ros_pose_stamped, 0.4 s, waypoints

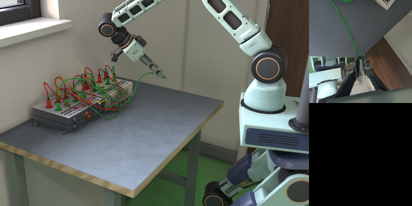R 420 -178 139, -63 -35 -70, 42 -90 8, 10. Base. Camera 200 1249 640, 15 -90 -40, -98 -18 3
pose: {position: {x: 0.4199, y: -0.1782, z: 0.1389}, orientation: {x: 0.902, y: 0.185, z: -0.371, w: 0.120}}
gripper: {position: 0.0103}
base: {forward: 0.0000, left: 0.0000, turn_left: 0.000}

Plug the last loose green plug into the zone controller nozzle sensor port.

pose: {position: {x: 0.5254, y: -0.1572, z: 0.2048}, orientation: {x: 0.978, y: 0.119, z: -0.153, w: 0.074}}
gripper: {position: 0.0057}
